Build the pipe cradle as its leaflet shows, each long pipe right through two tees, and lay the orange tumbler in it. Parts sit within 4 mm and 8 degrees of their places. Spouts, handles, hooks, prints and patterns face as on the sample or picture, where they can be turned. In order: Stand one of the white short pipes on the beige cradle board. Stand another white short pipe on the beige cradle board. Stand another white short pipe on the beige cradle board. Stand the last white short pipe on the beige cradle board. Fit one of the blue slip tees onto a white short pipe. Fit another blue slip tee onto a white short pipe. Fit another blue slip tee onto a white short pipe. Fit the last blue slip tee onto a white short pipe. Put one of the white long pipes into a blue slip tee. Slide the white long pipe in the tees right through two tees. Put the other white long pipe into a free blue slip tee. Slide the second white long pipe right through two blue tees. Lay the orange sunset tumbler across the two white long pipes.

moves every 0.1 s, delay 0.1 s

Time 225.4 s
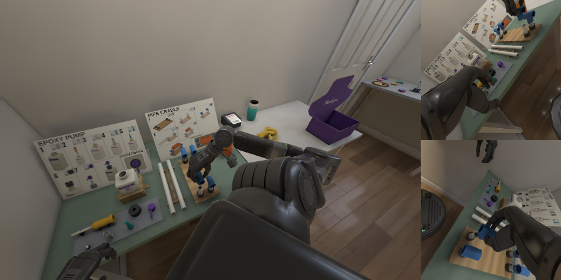C542 R488636338499600501408499460021t515530624i524566625m506566625r490542556l478541551e581590323 L424640265500598517499517402035t515478624i524428626m506428625r490460566l479461559e440628165 E441542

R497514497498495499500
R499508499
hold
hold
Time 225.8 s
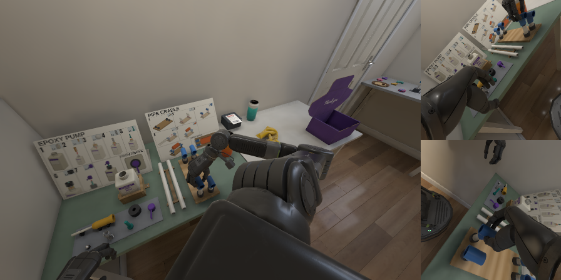C542 R488640337500600499410499456021t515530624i524566625m506566625r490542556l478541551e580590325 L424639265500598517499517402035t515478624i524428626m506428625r490460566l479461559e440628165 E441542

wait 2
R499501499501500500500
R500503499
R501503498501501501500
R501504499
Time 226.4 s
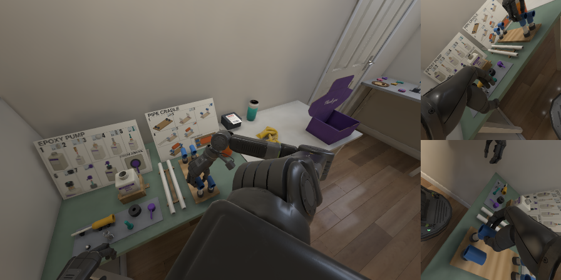C542 R488641337499600500410500456021t515530624i524566625m506566625r490542556l478541551e581590324 L424640265500598517499517402035t515478624i524428626m506428625r490460566l479461559e440628165 E441542

R500504499
R499505500
R498505500
R499506500
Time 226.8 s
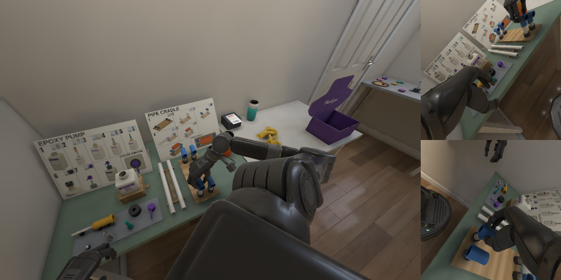C542 R488643337498600501410499457021t515530624i524566625m506566625r490542556l478541551e581591323 L424640265500598517499517402035t515478624i524428626m506428625r490460566l479461559e440628166 E441542

R499508500
R500510500
R499510500
R499511500
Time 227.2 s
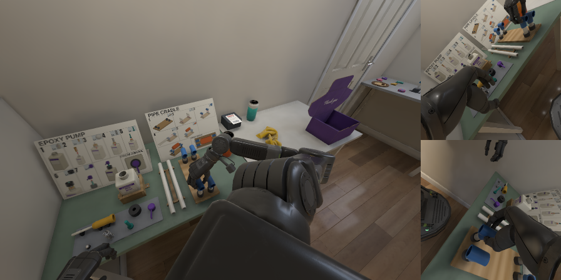C542 R488644337498600501410498457022t515529624i524566625m506566625r490542556l478541551e580592323 L424640266500598517499517402035t515478624i524428626m506428625r490460566l479461559e440628166 E441542

R500513500
R500514500
R501514500
R501514500
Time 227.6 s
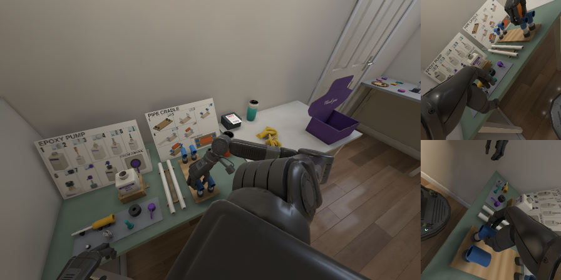C542 R488646338498600501410499457022t515529624i524565625m506566624r490542556l478541551e580592323 L424640266500598517499517402035t515478624i524428626m506428625r490460566l479461559e440628166 E441542

R501514500
R500514500
R500514500
R499500501500500500500
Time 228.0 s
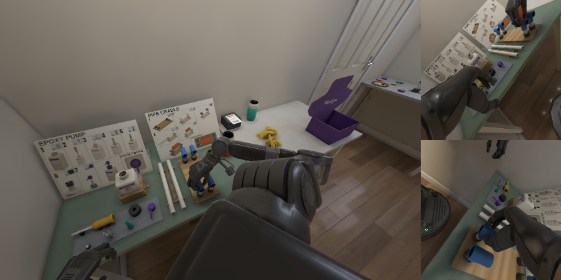C542 R487648338498600501410498457022t515529624i524565625m506565624r490542556l478541551e579593323 L424640266500598517499517402035t515478624i524428626m506428625r490460566l479461559e440628166 E441542

R500499500500500499500
hold
hold
hold
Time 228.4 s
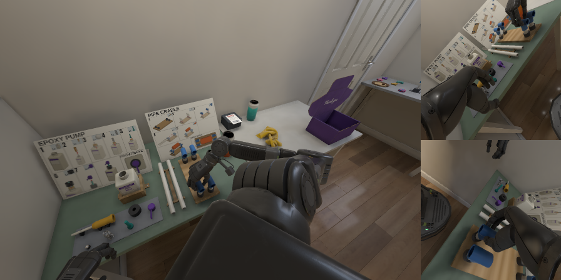C542 R488648337498600501410499457021t515529624i524565625m506566625r490542556l478541551e580593322 L424639265500598517499517402035t515478624i524428626m506428625r490460566l479461559e440628166 E441542

hold
R500501499t504532487i497484495m499485494r500501500 L499495499501500500500
Rt502516495i499492498m500493497 L499490499502499501500
R500500499t500499500i501500500m501500500r500499500 L499485499505499504500
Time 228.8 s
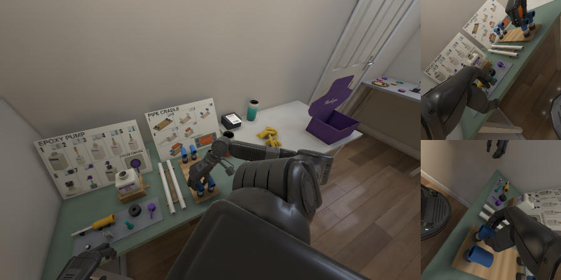C542 R488648337498600501410499457022t515529624i524565625m506566625r490542556l478541551e580593322 L424639265500598518499518402035t515478624i524428626m506428625r490460566l479461559e440628166 E441542

Ri501501500m500501500r500499500 L500482499508498506500
Rt500499500i500501500m500501500 L500481498509498507500
R499498500t500499500i500502500m500502500 L499481498507497506500
R499493500t500497500i500504500m500504500 L498485499502497501500
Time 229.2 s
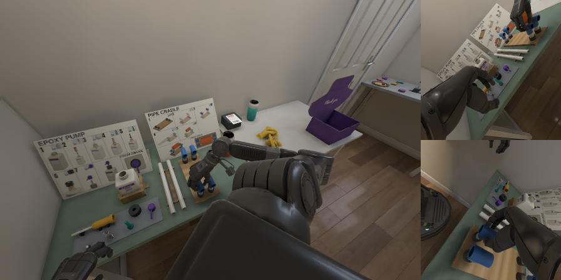C542 R488648337498600501410499457026t514526624i524567625m506568625r490542556l478541551e580593322 L424631265491596528500528404035t515478624i524428626m506428625r490460566l479461559e443628162 E441542

R499486500t500495500i499505500m500505500r500500503l500500503 L498488501497497496500
R499474500502501501500i499503500m500502500r500499504l500499503 L498493501495498495500
R500465501505503502500t501498500i499500500r500499507l501498506 L498496501496499496500
R502464503510504505500i500499500l500499503
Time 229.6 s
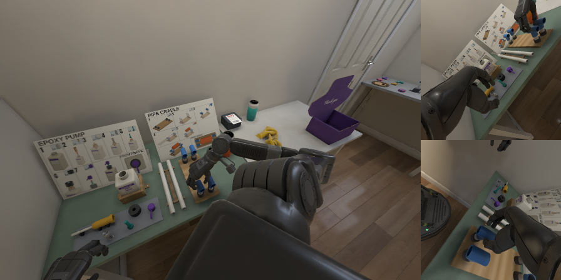C542 R488641337497600503409499458035t514522624i524572625m507572625r490541560l478541554e582591321 L424627265493597524504525403035t515478624i524428626m506428625r490460566l479461559e440628167 E441542

R504468506513505507500r500500504l500500503
R506473514515506508500l500500502
R507476523515507508500r500500502
R510477531514509508500l500500501
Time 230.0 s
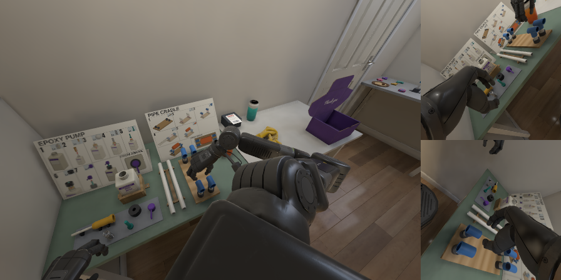C542 R490628342489597521407497464035t515522624i524571625m507571625r490540565l478540558e587592312 L424627265495597524504524403035t515478624i524428626m506428625r490460566l479461559e439628168 E441542

R513477534512511507500l500500501
R516479528506513504500
R516484519499514501500
R512492510495513500500l501499501
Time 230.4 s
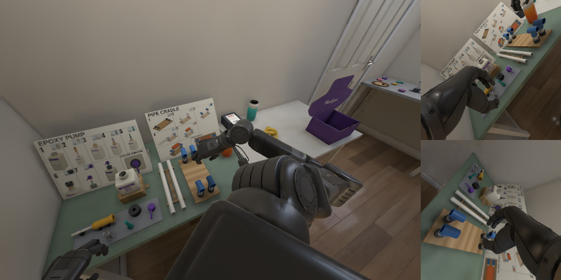C542 R496620355485593535403493479035t515522624i524571625m507571625r490540566l478540559e589594306 L424627265495597524504524403035t515478624i524428626m506428625r490460566l479461559e439628168 E441542

R508499505495510500500
R503505501497507500500
R501506499499504500500
R500504498500502500500
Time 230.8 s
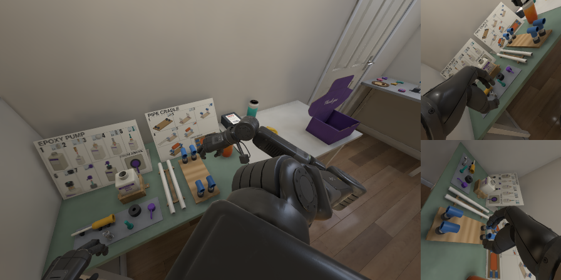C542 R499620356490594531401492492035t515522624i524571625m507571625r490540566l479539560e589595303 L424627265495597524504524403035t515478624i524428626m506428625r490460566l479461559e439628167 E441542

R499501498
hold
R498500500500500500500
hold
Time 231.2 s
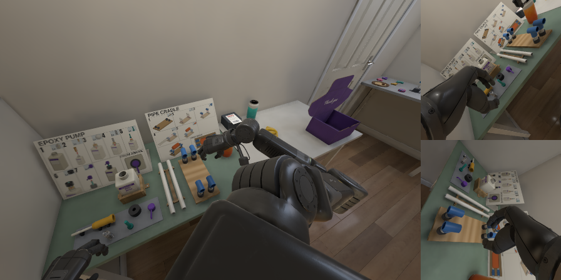C542 R500621356490594531401491493035t515522624i524571625m507571625r490540566l479539560e589595303 L424627265495597524504524403035t515478624i524428626m506428625r490460566l479461559e439628168 E441542

hold
hold
L498500499
L497500499
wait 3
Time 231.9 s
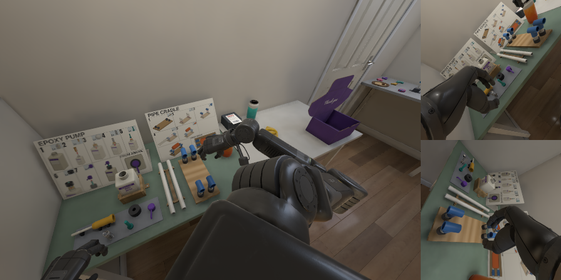C542 R500621356490594531401491493035t515522624i524571625m507571625r490540566l479539560e589595303 L423627265495597524504524403035t515478624i524428626m506428625r490460566l479461559e439628167 E441542

hold
B499496498
B496489494
B493480489
B491472485
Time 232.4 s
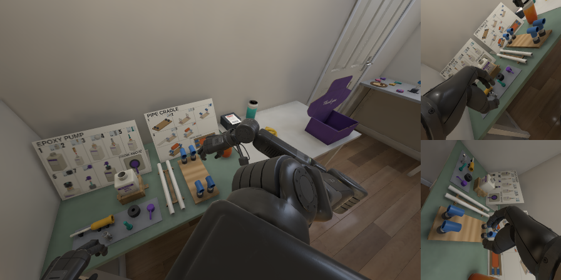C542 R500621357490594532401492493035t515522624i524571625m507571625r490540566l479539560e592595304 L424627266495597524504524403035t515478624i524428626m506428625r490460566l479461559e441628170 E441542

B488465482
B486459478
L500500501 B483453475
R500499500 B482448472
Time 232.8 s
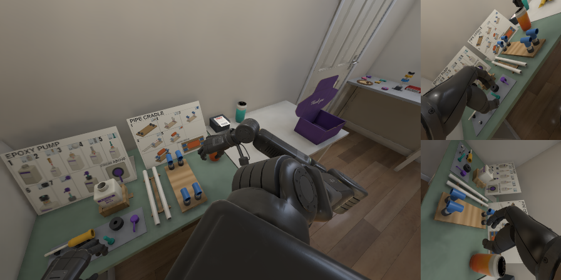C542 R500621356490594532401491493035t515522624i524571625m507571625r490540566l479539560e592595304 L424627265495597524504524403035t515478624i524428626m506428625r490460566l479461559e441628170 E441542

B480444470
B479441468
B477438466
B477437466
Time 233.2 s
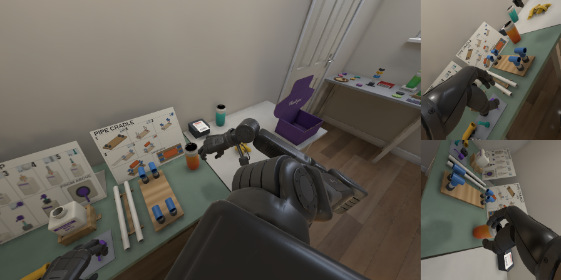C542 R500621356490594531401491493035t515522624i524571625m507571625r490540566l479539560e590595303 L424627265495597524504524403035t515478624i524428626m506428625r490460566l479461559e440628167 E441542

B477437466
B478439467
B479441468
B480444470
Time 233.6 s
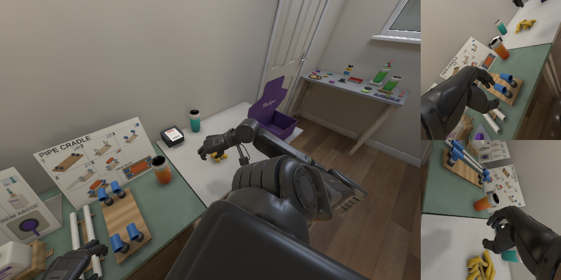C543 R500621356489594531401491493035t515522624i524571625m507571625r490540566l479539560e592595303 L423627265494597523504524403035t515478624i524428626m506428625r490460566l479461559e441628169 E441542

B481447471
B483452474
B485458477
B488465481
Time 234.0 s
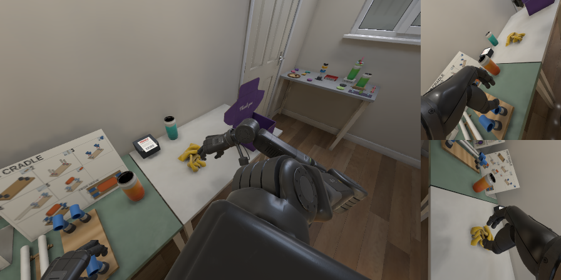C542 R499621356489594531401491493035t515522624i524571625m507571625r490540566l479539560e589595302 L423627265494597524504524403035t515478624i524428626m506428625r490460566l479461559e439628167 E441542

B491472485
B493480489
B496488494
hold
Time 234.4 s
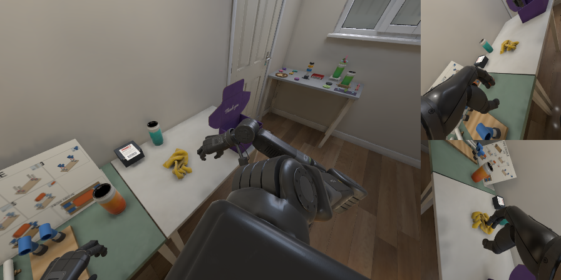C543 R499621355489594531401491493035t515522624i524571625m507571625r490540566l479539560e588595302 L423627265494597523504524403035t515478624i524428626m506428625r490460566l479461559e439628166 E441542

hold
B500500500
E508501
E527501
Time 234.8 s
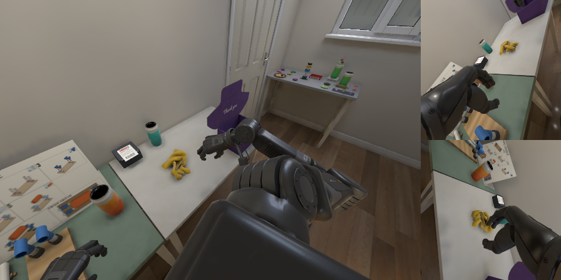C542 R499621356490594532401491493035t515522624i524571625m507571625r490540566l479539560e589595303 L423627265495597524504524403035t515478624i524428626m506428625r490460566l479461559e439628167 E441542

E556502
E588504
E618505
E641506
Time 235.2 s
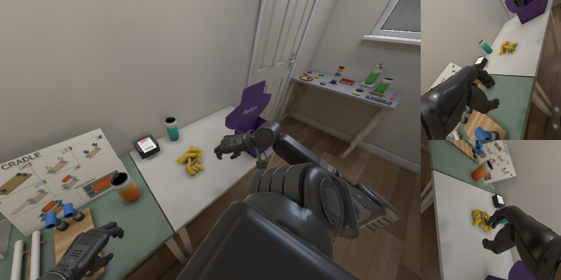C543 R524621354496594533401491512035t515522624i524571625m507571625r490540566l479539560e601595285 L432627279499597524486524404035t515478624i524428626m506428625r490460566l479461559e429628180 E451543

E656506
E662506
E657506
E644506
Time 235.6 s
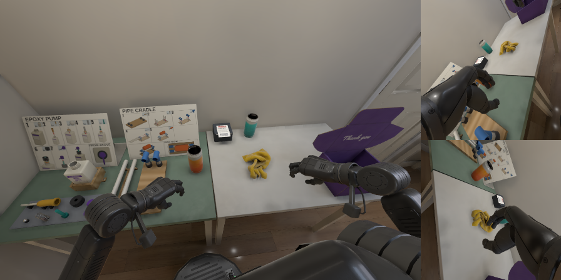C544 R600620308518594528433491574035t515522624i524571625m507571625r490540566l479539560e614595205 L482626312515597519427524436035t515478624i524428626m506428625r490460566l479461559e415627238 E492544

E623505
E595504
E561503
hold
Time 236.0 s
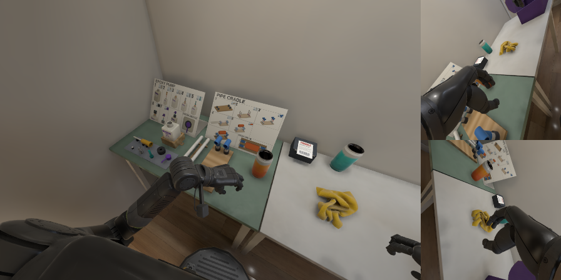C546 R626620254529594516474491596035t515522624i524571625m507571625r490540566l479539560e591594156 L522626311522597510406524477035t515478624i524428626m506428625r490460566l479461559e429627277 E519546

hold
hold
hold
hold
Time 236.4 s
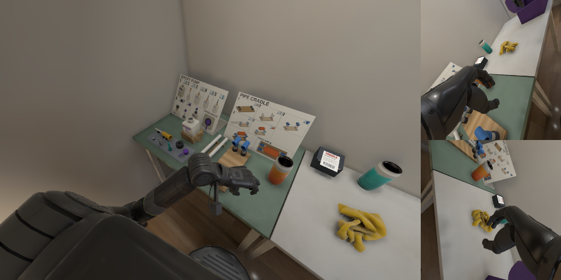C546 R628619240530594513485491598035t515522624i524571625m507571625r490540566l479539560e582594147 L531626308523597507404524487035t515478624i524428626m506428625r490460566l479461559e434627284 E526546

hold
L499498504501502501500i500501500m500501500
L497495507502504501500t500497500i500502500m500502500
L492494516505506501500t500492499i499505499m500504499r500500498l500500499
L487495524508509500500t500499500i500501500m501500500r499500500l500500501
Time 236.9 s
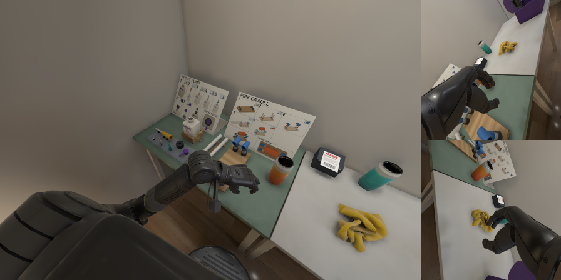C546 R628619240530594513485491598035t515522624i524571625m507571625r490540566l479539560e582594147 L530625310522597509403523491032t515476624i524430626m506430625r490460566l479461559e434626286 E526546

L482498535512511500500i500499500l500500501
L478501541513512500500r500500501
L476504546514512501500
L476506548513512502500t500501500e476480516
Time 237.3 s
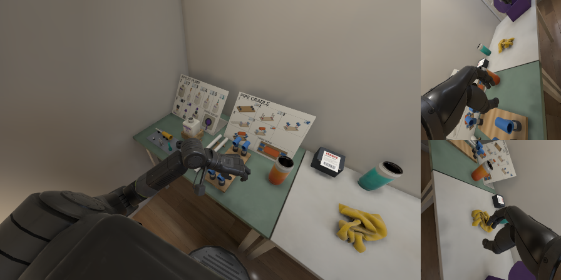C546 R628619240530594513485491598035t515522624i524571625m507571625r490540566l479539560e582594147 L521625326524594523403522512031t515476624i524430625m507429625r490460566l478461560e422618296 E526546

L476509549512512505500e483481518
L476511549509512507500e489481520
L476513550506512510500
L477514549503511512500
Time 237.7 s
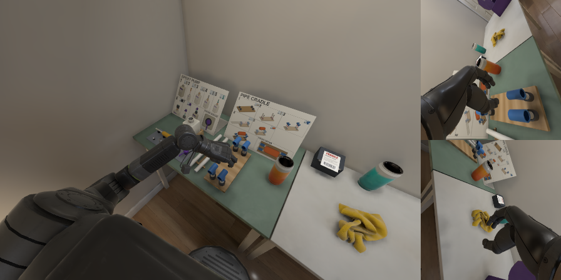C546 R628619240530594513485491598035t515522624i524571625m507571625r490540566l479539560e582594147 L512629346521593531405511530032t515477624i524430625m507429625r490460566l478461560e418610304 E526546

L478517548499511514500
L480519546496511514500
L483520542494510515500
L484522539492510515500
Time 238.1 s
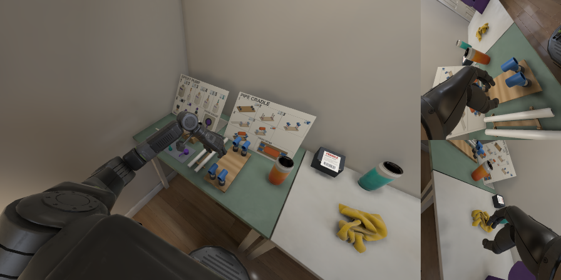C546 R628619240531594513485491598035t515522624i524571625m507571625r490540566l479539560e582594146 L504635362509596527410497543032t515477624i524430625m507429625r490460566l478461560e422604312 E526546

L486525535491509515500
L488529530491508514500
L491531523492507512500
L493531516494506509500
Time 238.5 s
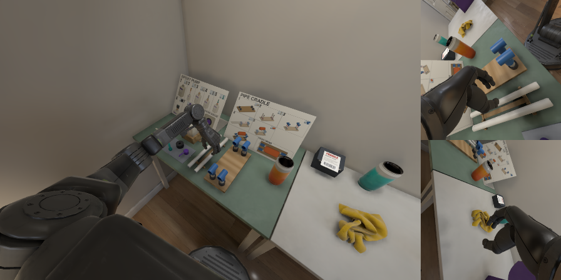C546 R628619240530594513485491598035t515522624i524571625m507571625r490540566l479539560e582594146 L498647375491599513419485556032t515477624i524430625m507429625r490460566l478461560e439597324 E526546

L495524509497504506500
L497516503499502503500
L499508501500501501500
hold
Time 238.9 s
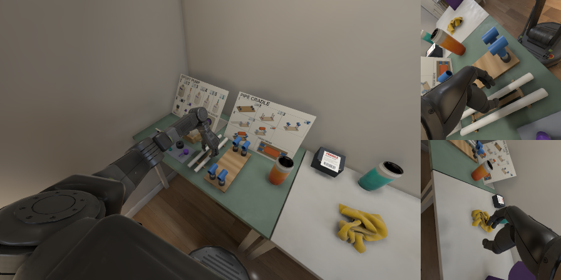C546 R628619240530594513485491598035t515522624i524571625m507571625r490540566l479539560e582594146 L496655377486598510422483560032t515477624i524430625m507429625r490460566l478461560e445596326 E526546

hold
hold
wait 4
L499503500
L499507500
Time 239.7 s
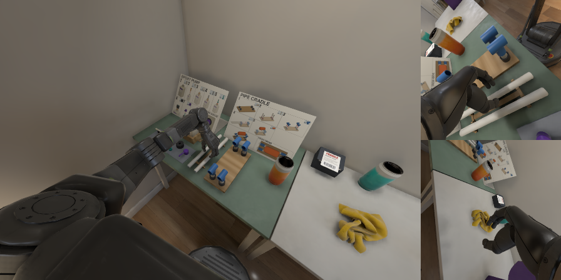C546 R628619240530594513485491598035t515522624i524571625m507571625r490540566l479539560e582594146 L496655377486598511422482560032t515477624i524430625m507429625r490460566l478461560e446596326 E526546

L499515500
L499520500
L499523500
L500521500
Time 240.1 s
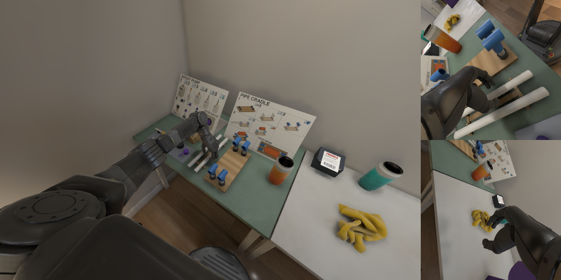C546 R628619240530594513485491598035t515522624i524571625m507571625r490540566l479539560e582594146 L496662377486598510422483560032t515477624i524430625m507429625r490460566l478461560e448597325 E526546

L500516501
L500510500
L499504501501500499500
hold
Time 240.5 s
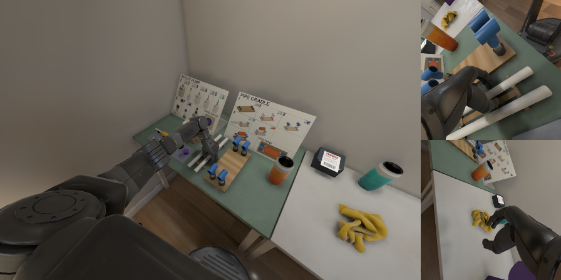C546 R628619240530594513485491598035t515522624i524571625m507571625r490540566l479539560e582594146 L496667377486598511422483560032t515477624i524430625m507429625r490460566l478461560e450598325 E526546

hold
hold
R498497503500498500500t500499500i500502500m500502500 Lt500498500i500503500m500503500
R496495508501496500500 L499500500499500501500t500492500i500508500m500508500
R492493520503493500500 Lt500497500i500502500m499502500
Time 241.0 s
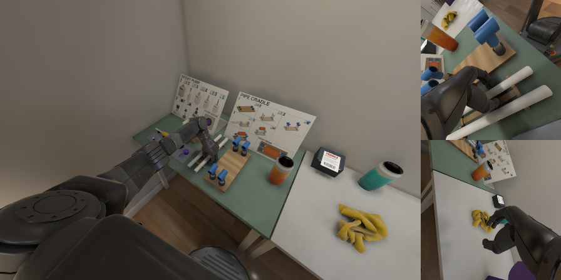C546 R627619241530594514483491598036t515521624i524572625m507572625r490540566l479539560e583594147 L496667377487598511422483560029t515475624i524432625m507431625r490460566l478461560e450598325 E526546

R487495532504491499500 L500499501t501485496i499507498m499507497r500500498l501500498
R483497543506490497500 Lt500498500i500504500m500504500r500499500l501500500
R480499549507490497500 L500498501t500504501i500499501m500501501r500500501
R477499550508491498500 L500493500t501490497i499505498m500505498r500500499l500500499
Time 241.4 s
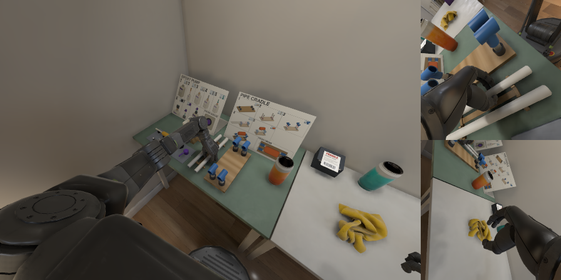C546 R623618252530593521473487595037t515521624i524573625m507573625r490540566l479539560e589594151 L496667377486598510422482560018t515469623i524436625m506436625r490460565l479461559e451598325 E526546

R473500549509492500500 L499486500t503473489i498512495m499510494r500500497l500500497
R469501547509492501500 L498474498500500499500t504465484i498517493m499516492
R466502545508492502500 L497463493499500498500t504468485r500500497l501500497
R463502542507492502500 L494457481498500497500t504468485i498518493m499517492r500500497
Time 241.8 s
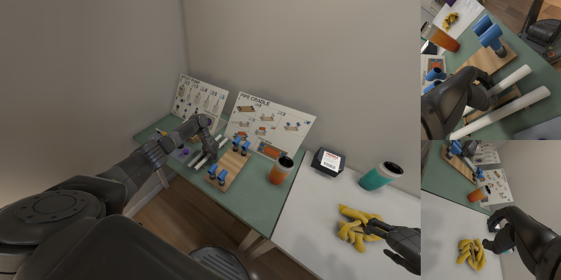C546 R611618274527589536461476589037t515521624i524573625m507573625r490540566l479539560e601599163 L496660376486599510422483560015t515467623i524437624m506437624r490460563l479461557e445597325 E526546

R460502540506493503500e507522534 L490457469497500496500r500500497l501499498
R457502536505493504500e499527536 L487462459497500495500r500500497l500500498
R455503533504493504500 L486469453496499495500
R453503531504493504500 L485475449496499495500r500499497l500500498
